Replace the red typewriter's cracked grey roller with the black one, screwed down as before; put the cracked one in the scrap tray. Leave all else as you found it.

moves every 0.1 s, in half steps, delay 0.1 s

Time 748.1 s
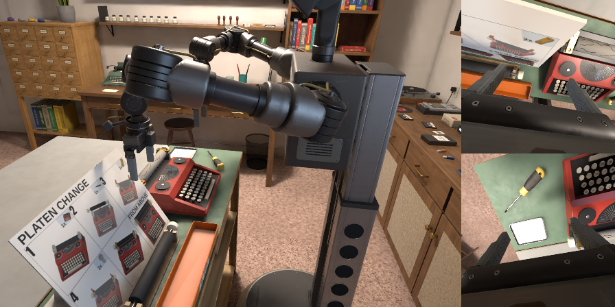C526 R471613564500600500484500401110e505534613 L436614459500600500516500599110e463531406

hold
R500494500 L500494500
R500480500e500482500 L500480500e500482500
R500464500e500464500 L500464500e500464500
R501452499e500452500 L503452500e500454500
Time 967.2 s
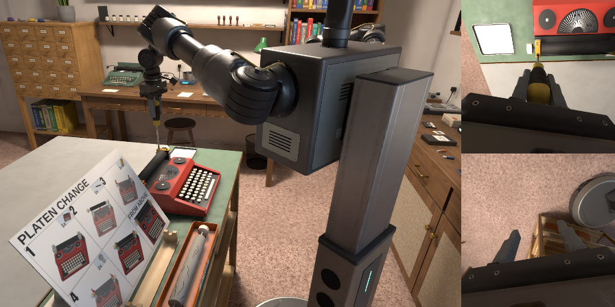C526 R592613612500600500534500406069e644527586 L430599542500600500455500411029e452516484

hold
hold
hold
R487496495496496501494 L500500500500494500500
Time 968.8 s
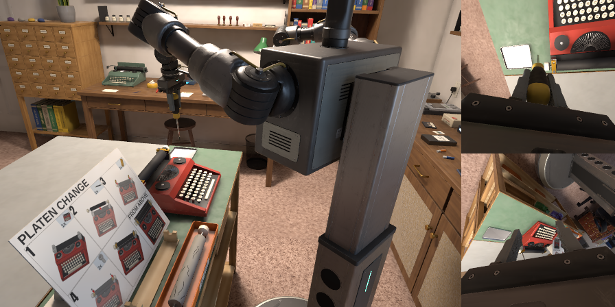C526 R540594595475581447575481436063e603522591 L453594549506599515453517414029e446513477

R394460467473480533500 L605516528519496488500
R397460468475482534500 L604516527517496489500
R395462463476484536500 L605516525517496489500
R400476454477488532500 L595514524517496489500
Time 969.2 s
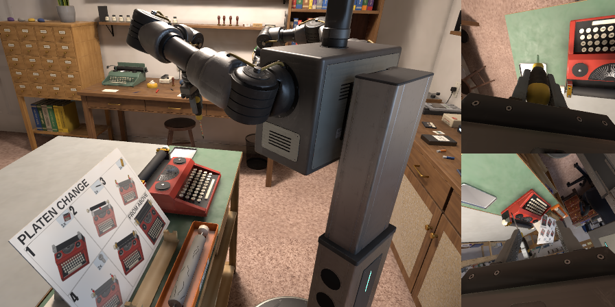C526 R521587589468565431585488449063e588524589 L472597554513595527457530415029e445518478

R408492441482490528500 L584512523516496491500
R426510435489494518500 L557510515510498493500
R447522437493498510500 L537506507507500496500
R468522451 L518500502
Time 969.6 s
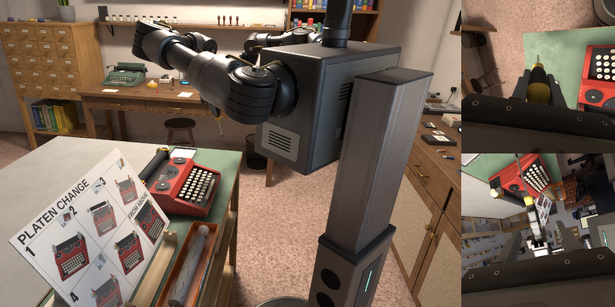C526 R501584578463549421591499458063e577533586 L489600559517591537461541418029e446524481

R483518467 L507498502501500499500
R494508484 L500498500
hold
R500500500501500501500
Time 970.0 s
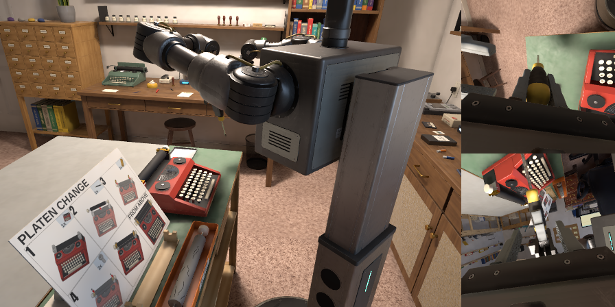C526 R497588570463547420591499458063e577539587 L492600559518590539461543418029e446525481

hold
hold
R498504491
R492512480501500499500
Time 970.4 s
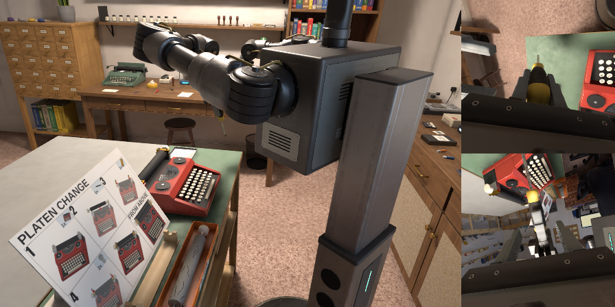C526 R497588570463547420591500458063e578540587 L491600559518590539461543418029e446525481

R484522465
R476528454501500499500
R475530449
R476528451
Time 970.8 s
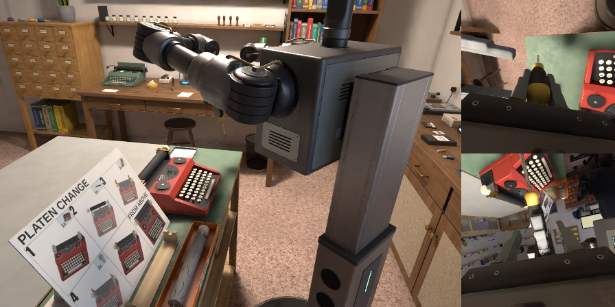C526 R493593562463548420591500458063e577546587 L491600559518590539461543418029e446525481

R483522461
R488516473
R495506486
R499502496
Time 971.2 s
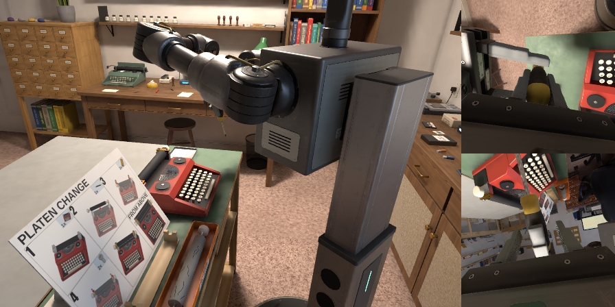C526 R490597555463548420591500458063e576550586 L491600559518590539461543418029e446525481

hold
R500500500500500500460
R500500500500500500460
R500500500500500500460
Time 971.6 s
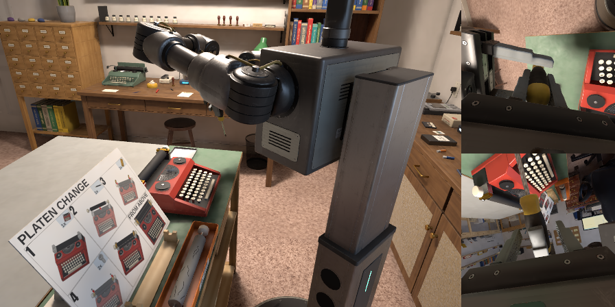C526 R489598555463548420591500458062e576551586 L491600559518590539461543418029e446525481

R501500499500500500460
R501498499500500500460
R500498500500500500467
hold
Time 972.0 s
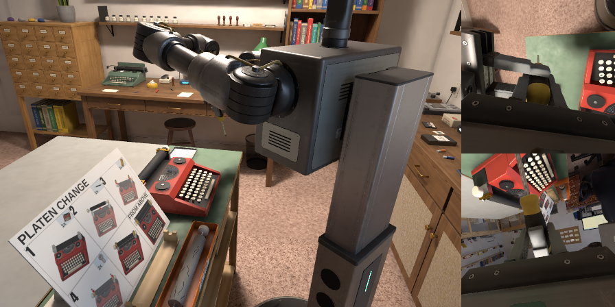C526 R489597555463548420591500458033e576551586 L492600559518590539461543418029e446525481

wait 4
R501500499
R503500500
hold
L500500500
R501498499
hold
R501498499 L499500499500500500527
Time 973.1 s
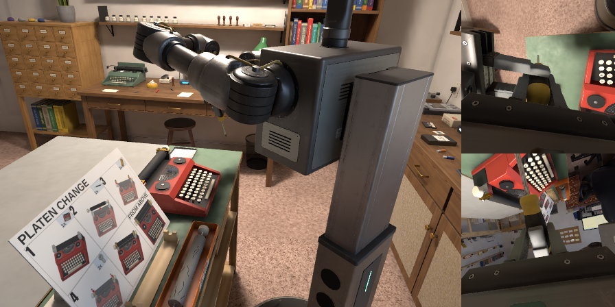C526 R490598555463548421591500458033e576551586 L492600559519590539461543418029e446525481

hold
hold
hold
hold
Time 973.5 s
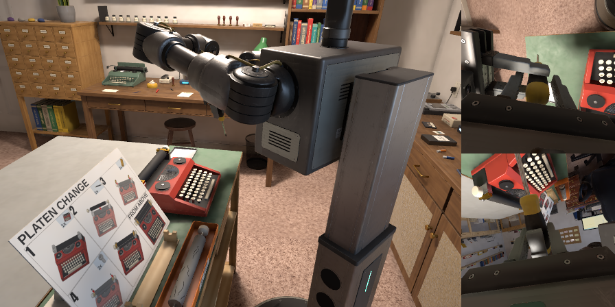C526 R490597555463548420591500458033e577551586 L491600559519590539461543418056e446525481

hold
L501498499
L499488496
L496474490
L489452480
